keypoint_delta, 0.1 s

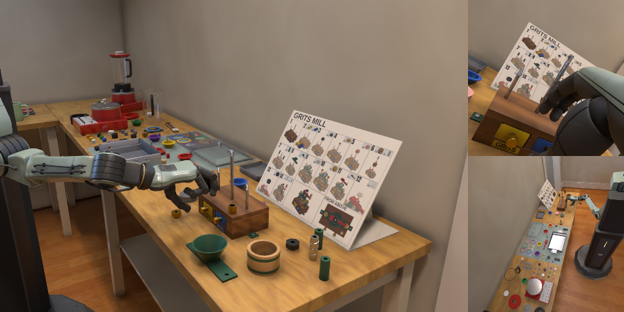R -98 455 966, 44 85 30, 81 -52 29, 60, tips 19 17 149, 31 96 150, 8 96 150, -13 48 79. Base. Camera 1327, 0 33 94, 100 0 0

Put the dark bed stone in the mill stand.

R494492533470505506501508493t500494500i500506500m500506500r500500500 B500500500
